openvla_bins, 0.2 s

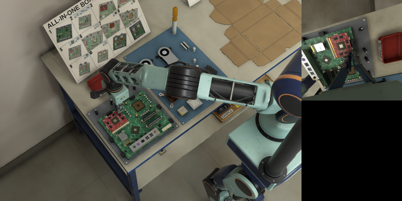R -131 29 1652, 1 47 88, -61 -70 38, 5. Base. Camera 1521, -2 -47 -88

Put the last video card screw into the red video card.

127 128 129 129 130 129 0 128 128 128
